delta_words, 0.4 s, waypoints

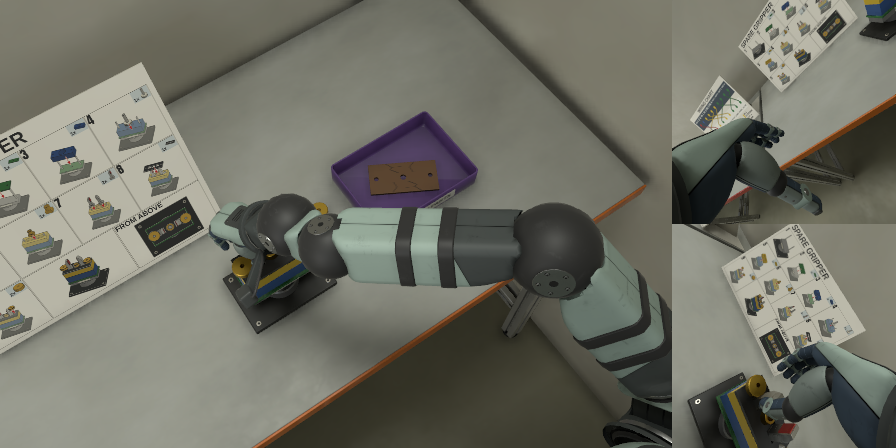R -171 872 395, 0 100 0, -80 0 60, 40, tips 13 13 104, 18 65 105, 3 66 105, -10 66 102. L -278 868 -21, 0 100 0, 76 0 -65, 81, tips 13 10 103, 18 -89 104, 3 -89 105, -11 -90 102. Base. Camera 1039, -4 89 45, 100 5 0

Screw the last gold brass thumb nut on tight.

R right 48 up 14 away 70 tipaway 0 close 1t500500500i500500500m500500500r500500500 L away 1 tipaway 0 B500500500
